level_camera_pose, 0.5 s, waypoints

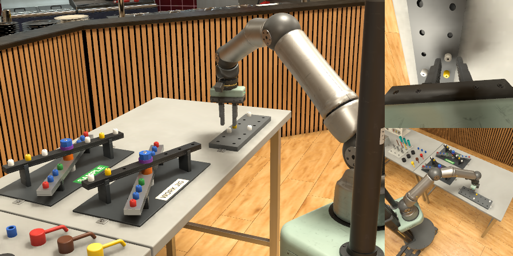R 99 568 1683, 1 100 0, -96 0 29, 30. Base. Camera 1422, -1 33 94, 100 4 0
R525642671501600500404500529030 B500500500

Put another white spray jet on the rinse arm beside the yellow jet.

R525647671500600500404500529030
